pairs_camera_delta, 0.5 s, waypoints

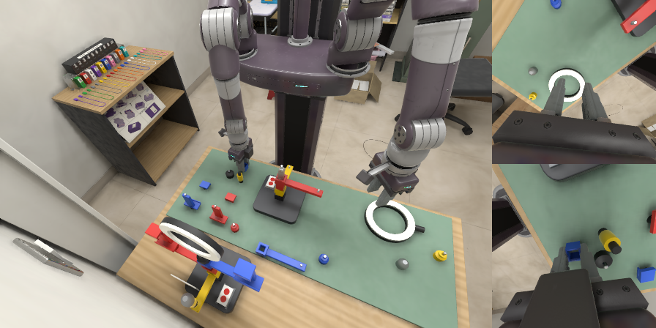R -10 4 930, 11 61 78, -52 71 -48, 24. L 346 80 610, 10 62 78, -19 -75 63, 32. Base. Camera 765, -11 -62 -78

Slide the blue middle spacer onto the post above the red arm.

R: position x=-4 y=-34 z=-91 rotation rx=-0.3 ry=+0.0 rz=+0.0 grip=-23 | L: position x=+0 y=+0 z=+0 rotation rx=+0.2 ry=+0.3 rz=+0.1 | base forward=+0 left=+0 turn_left=+0.0
